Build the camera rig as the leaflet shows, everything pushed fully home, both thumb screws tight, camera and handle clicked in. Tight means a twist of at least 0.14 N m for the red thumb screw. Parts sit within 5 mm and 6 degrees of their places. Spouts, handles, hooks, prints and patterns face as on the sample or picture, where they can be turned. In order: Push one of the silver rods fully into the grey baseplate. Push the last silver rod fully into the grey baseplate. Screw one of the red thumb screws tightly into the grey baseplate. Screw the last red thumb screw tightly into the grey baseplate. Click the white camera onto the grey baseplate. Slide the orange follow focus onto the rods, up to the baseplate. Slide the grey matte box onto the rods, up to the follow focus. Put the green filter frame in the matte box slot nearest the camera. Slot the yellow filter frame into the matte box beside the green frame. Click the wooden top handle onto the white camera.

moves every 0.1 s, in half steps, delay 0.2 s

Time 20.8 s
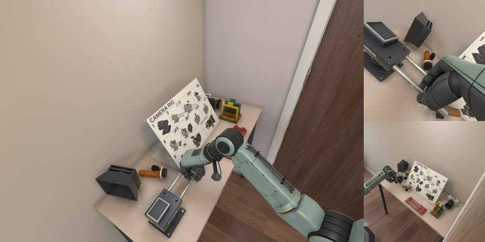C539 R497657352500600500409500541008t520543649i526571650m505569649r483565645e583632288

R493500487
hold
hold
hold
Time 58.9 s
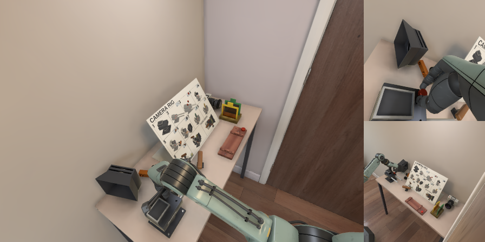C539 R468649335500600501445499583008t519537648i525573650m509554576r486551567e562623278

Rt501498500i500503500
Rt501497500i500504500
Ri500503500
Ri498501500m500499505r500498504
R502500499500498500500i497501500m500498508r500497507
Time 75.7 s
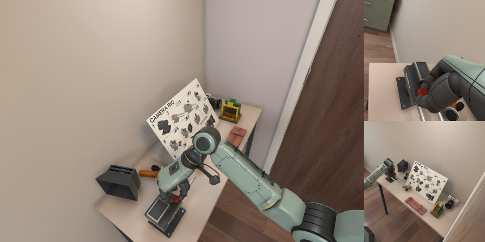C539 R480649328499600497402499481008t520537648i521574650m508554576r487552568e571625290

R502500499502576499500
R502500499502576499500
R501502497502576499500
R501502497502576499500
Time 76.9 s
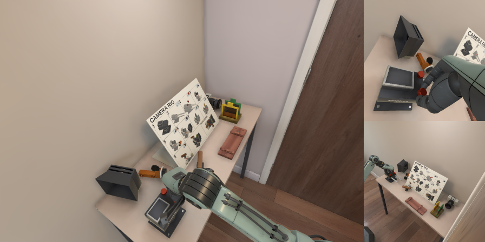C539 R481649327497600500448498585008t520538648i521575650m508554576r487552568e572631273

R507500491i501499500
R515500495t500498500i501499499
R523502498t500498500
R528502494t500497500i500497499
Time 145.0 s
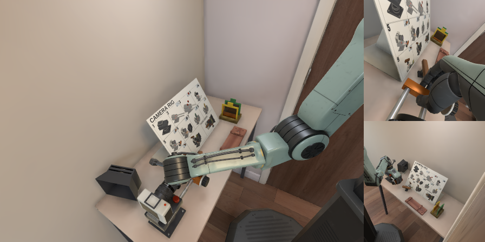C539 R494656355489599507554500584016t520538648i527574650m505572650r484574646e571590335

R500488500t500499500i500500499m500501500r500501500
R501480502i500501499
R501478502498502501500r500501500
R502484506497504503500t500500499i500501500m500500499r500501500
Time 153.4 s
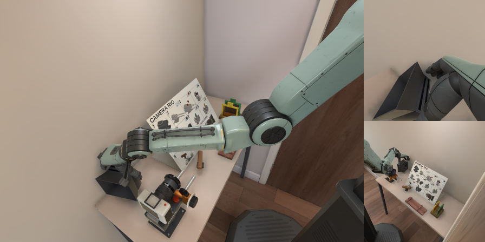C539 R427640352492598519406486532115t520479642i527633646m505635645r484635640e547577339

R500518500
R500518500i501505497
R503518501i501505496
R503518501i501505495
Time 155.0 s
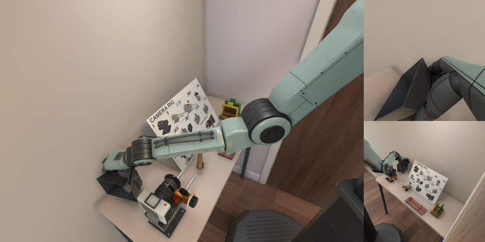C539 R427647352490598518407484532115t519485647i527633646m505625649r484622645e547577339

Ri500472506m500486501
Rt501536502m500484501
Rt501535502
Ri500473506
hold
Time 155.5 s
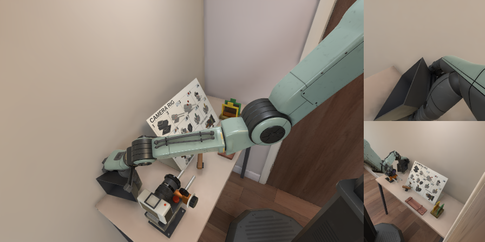C539 R427647352489598518407484532113t519495649i527630646m505625650r484623646e547577339

R506494498
R509482495
R509472495
R507472495
R505484496
hold
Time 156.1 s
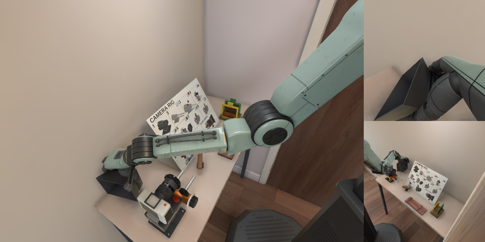C539 R428644351490598518407484532113t519495649i527630646m505625650r484623646e549579339

R500498500
hold
hold
R506496500500494500500
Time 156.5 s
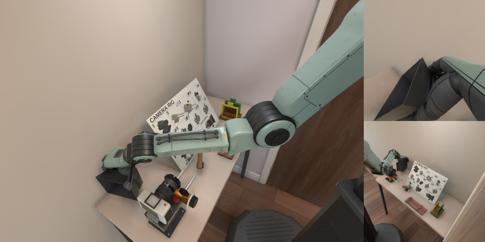C539 R429642351490598518406485532114t519495649i527630646m505625650r484623646e550579338

R511496502499488498500
R514494504497480499500t500534502
R518488502497472499500
R522484501497466497500
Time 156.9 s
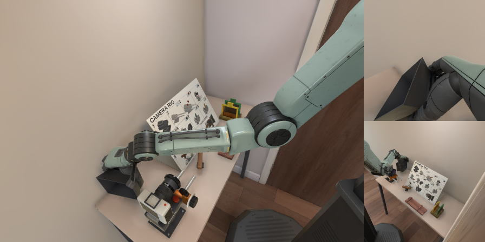C539 R430642351490598518405485527114t519495649i527630646m505625650r484623646e552580339

R522482501497460497500
R522484503497458497500
R523486505496458499500
R525488506496456499500
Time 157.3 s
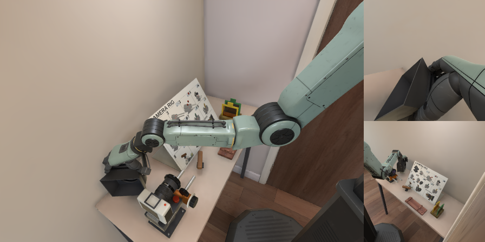C539 R434639351488598513401487502113t519495649i527629646m505625650r484623646e557584343

R528490507497454499500
R531494510497452499500
R536498513496450501500
R540504518496448501500
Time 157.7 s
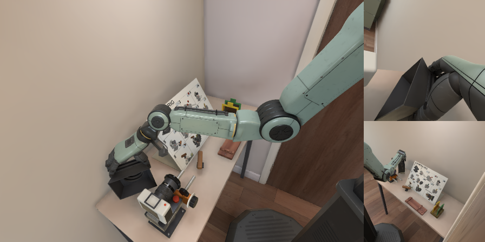C539 R440636352485599507406488468113t519495649i527629646m505625650r484623646e560585348

R543510521497446503500
R540514522497448503500
R534518520499454503500
R524520513501464502500
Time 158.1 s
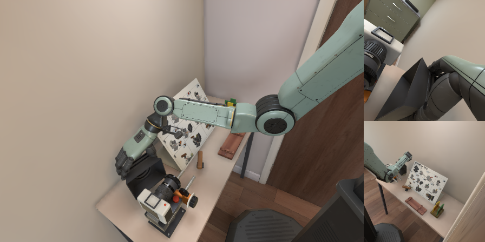C539 R448637355481598499426485434114t519495649i527629646m505625650r484623646e560584355

R513518506501474502500
R508518504500486500500
R503520501
R502514499499500498500t501533502i499472506m500483501
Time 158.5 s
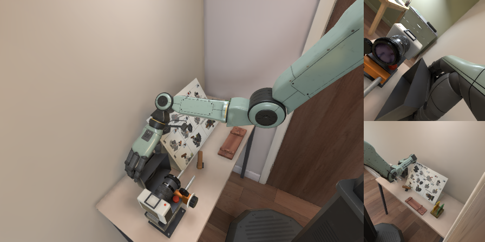C539 R453641358479598493449483416113t519495649i527629646m505625650r484623646e556581360

R502504499
hold
hold
R499504498
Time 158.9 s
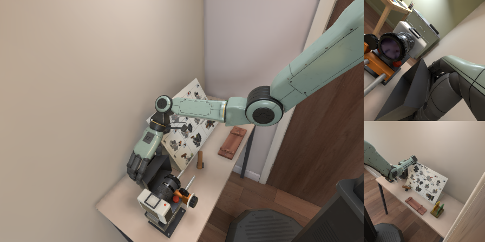C539 R454644358480598492450483415113t519494649i527628647m505624650r484623646e555580360

R499510498501500497500
R499510498
R500508500
R500504500
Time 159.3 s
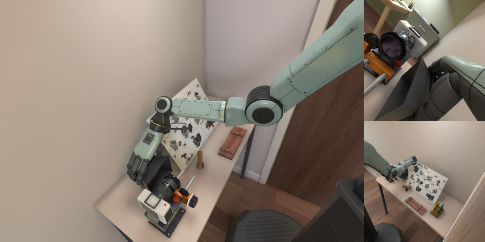C539 R454646358481598493450484415113t519494649i527628647m505624650r484623646e555580360

hold
hold
Rt501517503i500487504m500492501
R500500500t500501500i500500501m500500501
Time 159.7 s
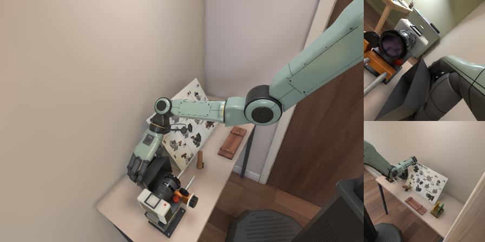C539 R453647358481598493450484415113t519494649i527628647m505624650r484623646e554579361

R500498500t500499500i500500499m500501500r500501500
Ri500498500
R500498500t500501501i500498500m500501499r500502500
Rt500501501i500501500m500501499
R500496500t500498499i500504497m500505497r500505498
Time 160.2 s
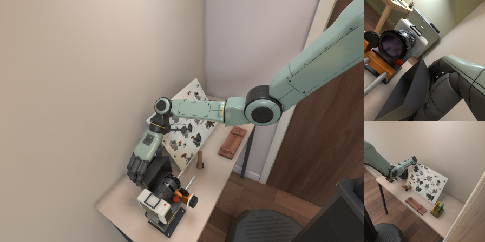C539 R453647358481598493450484415115t519490648i527630646m505626650r484624646e554580361

Rt500489495i500508493m500508494r500508495
Rt500484491i500512490m500512492r500509494
Rt498487493i500510493m500509495r500510494
Rt500495496i500505498m500504498
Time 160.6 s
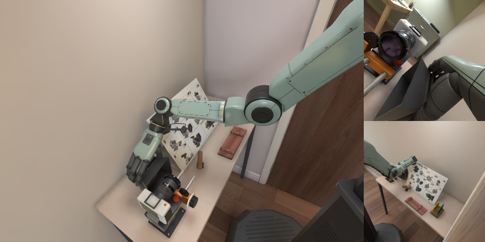C539 R453646358481598493450484415115t519486647i527635643m505631647r484629644e554579361

R502498499i500500501
R502478499i500498502
R503454501t501501500m501498501r500498501
R503438501t501504503i500495504m500495504r500495504
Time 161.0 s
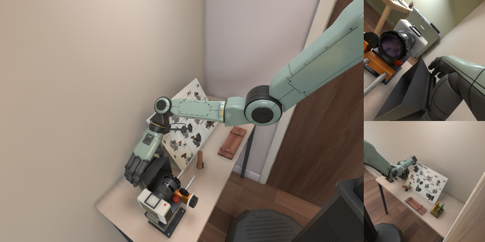C539 R453646358481598493450484415115t519474640i527644637m505639642r484639638e554580360

R503436501i500493506
R500448500497508499500t500503502i500490507m500495503r500495503
R500464500497518499500i500494504m500496502
R499472498495530498500i500495502
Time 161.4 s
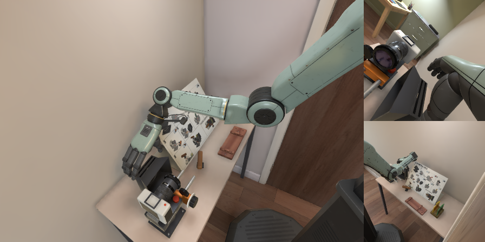C539 R454634358481598493450484415115t520477642i527639641m505635645r484635641e556581360

R497472497492542496500t500501500i500497501
R495472498492550496500t500499500
R492476496492554496500t500505502i500496502m500498501
R492482496492556496500t500500501i501500500m501500500
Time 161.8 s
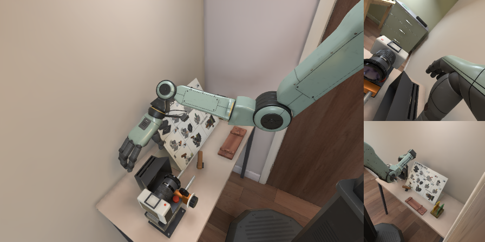C539 R453626358481598494432482429115t519479643i527631645m505631647r484632642e562584357

R492484496493556498500t500502501
R492488496493556498500i500502499m500501499
R492492496493556498500
R492494496495554498500
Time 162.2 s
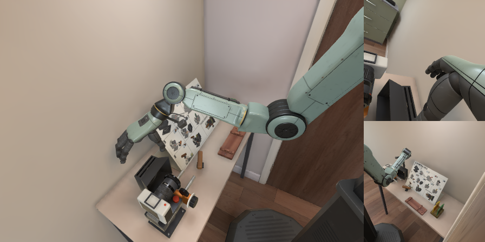C539 R452622357482598496408482466115t519480644i528630646m506631647r484632642e569588351

R492494496495554498500
R493496498493554498500
R495500498494554500500
R497502497496554499500
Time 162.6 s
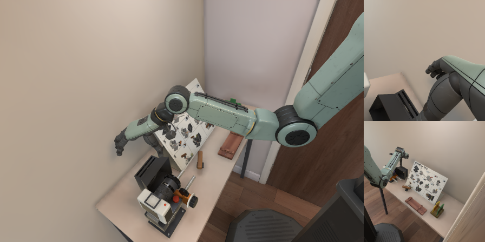C539 R450620357483598498402483508115t519481644i527631646m505631646r484632642e572590346

R497502497495556498500
R495502498493556498500
R495504498494556500500
R496506499494556500500
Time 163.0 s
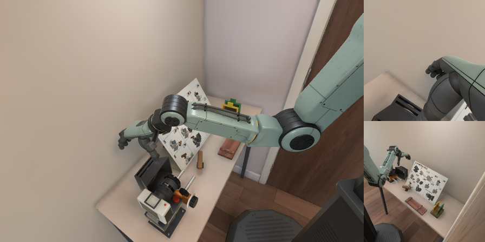C539 R449620357483598500412484544115t519481644i527631646m505631646r484632642e570590342

R497504499494556500500
R500504500493556498500
R500506500494556500500
R500508500494558500500
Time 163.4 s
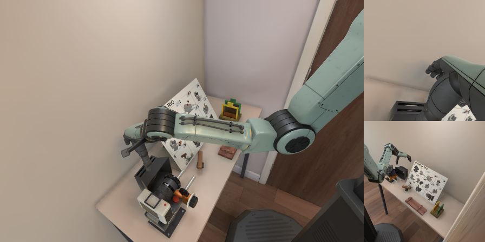C539 R448620357483598502439488579115t519481644i527631646m505631646r484632642e563586338

R501508502494558500500
R501506502494556500500
R503508501494556500500
R505510502494556502500
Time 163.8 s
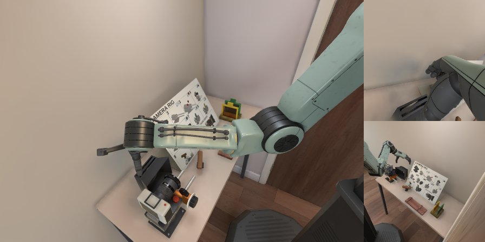C539 R448622357483598505485493599115t519481644i527631646m505631646r484632642e552580334

R505508502494554502500
R505506502494548502500
R506506504494538502500
R506510504496524501500
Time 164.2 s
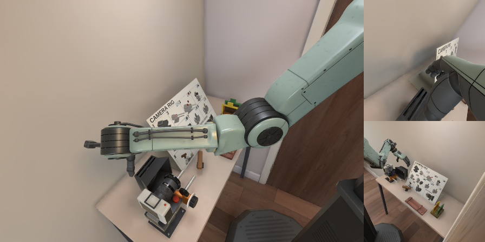C539 R449624357484598508528497596115t519481644i527631646m505631646r484632642e539571333

R506512504498512501500
R505518502
R502522499
R500514500500500500500
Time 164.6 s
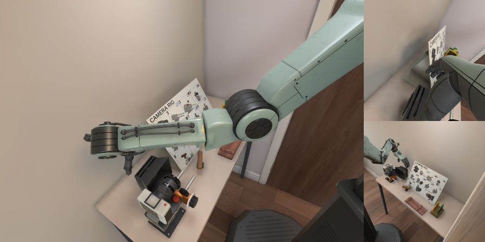C539 R450626358484598508548500588115t519481644i527631646m505631646r484632642e534566333

R500504500
hold
hold
R499514498
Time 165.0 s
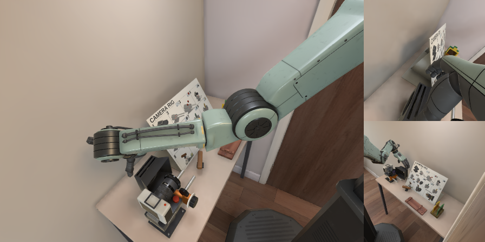C539 R451629358484598508548500588115t519481644i527631646m505631646r484632642e534565333

R499530496
R499538496
R499542496
R501540497
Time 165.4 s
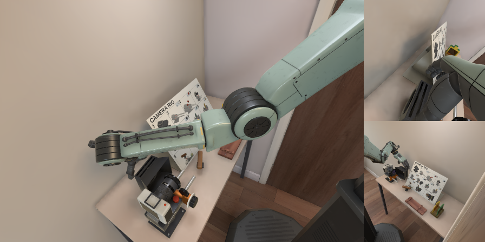C539 R450634358485598508548500588115t519481644i527631646m505631646r484632642e533564333

R502534499500502500500
R500526500
R500520500
R500510500
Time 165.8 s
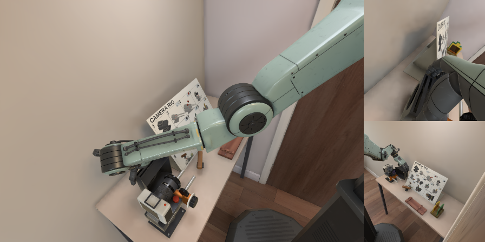C539 R450642358485598509549500587115t519481644i527631646m505631646r484632642e530561332

hold
hold
Rt500503502i500498502m500497502r500497502
Rt500506503i500495503m500494503r500493503
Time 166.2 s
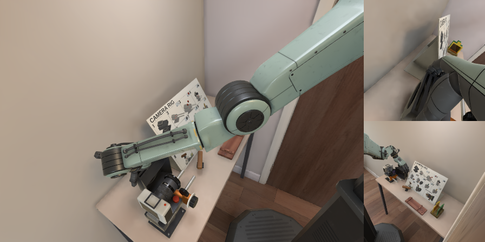C539 R450644358485598509549500587115t519481644i527631646m505631646r484632642e528559332

Rt500509504i500491504m500491503r500490503
Rt500510503i500489503m500490502r500501499
Rt500497499i500496501m500490501
Ri500503499m500495500
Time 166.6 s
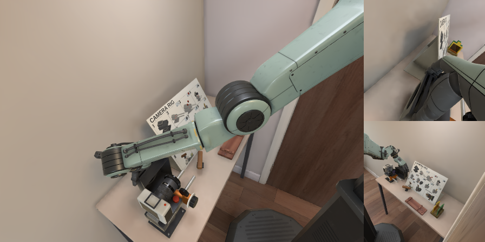C539 R450644358485598509549500587115t519486647i527625649m505624650r484625645e528559332

Rt500506502i500494502m500499500
Rt501526505i500483503m500497500r500498501
Rt501543505i500474504m500492501r500496501
Rt502546503i499473503m500488500r500495501
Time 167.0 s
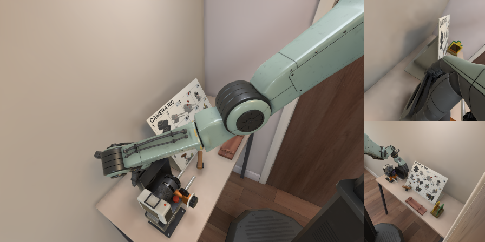C539 R450644358485598509549500587115t519485647i527623649m505619650r484630643e528559332

Rm500487500r500496501
Rt501541502i499473504m500486500r500498501
Rm500485500r500489503
Rr500490503
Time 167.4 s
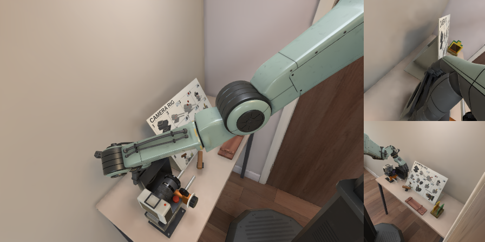C539 R450644358485598508549500587111t520491648i527622649m505620650r484627644e528559332

hold
R500492500r500494501
R500472500
R501452502500498500500
R503436501500494500500
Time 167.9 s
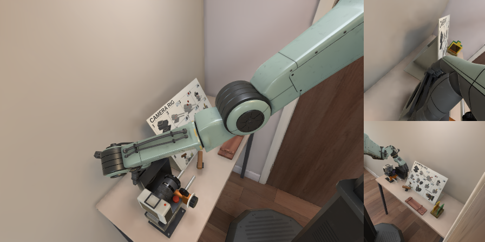C539 R450644357485598509549500587111t521490648i527621649m505619650r484624645e529560332

R504432501500490500500t498542502m501487500
R504428501500486500500
R509422501502484499500
R513420500502482499500
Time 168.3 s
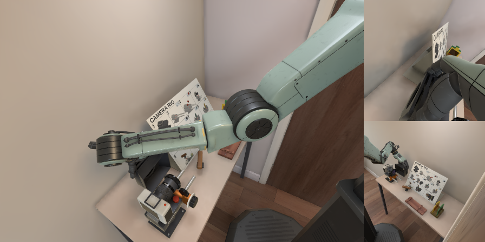C539 R451631358484598508545500589111t521490648i527621649m505619650r484624645e535566333

R519424500502476499500
R524430502504472501500
R529434505504470501500
R534444505504466501500
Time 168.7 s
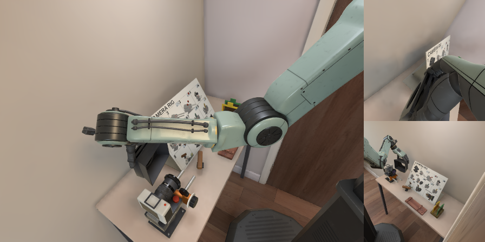C539 R453616358484598506533499594111t520490648i527621649m505619650r484624645e542573333

R541454507505464502500
R548466509505460502500
R555478512507454502500
R563492516506450500500
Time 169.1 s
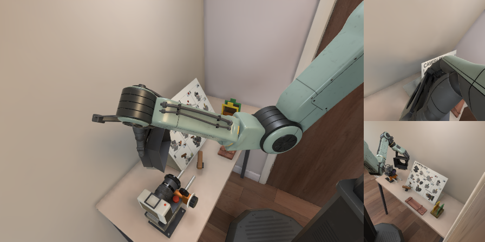C539 R461601359481598505505496600111t520490648i527621649m505619650r484624645e554581334

R571512520506448500500
R574528523504448501500
R574544525501448497500
R573558527499452496500
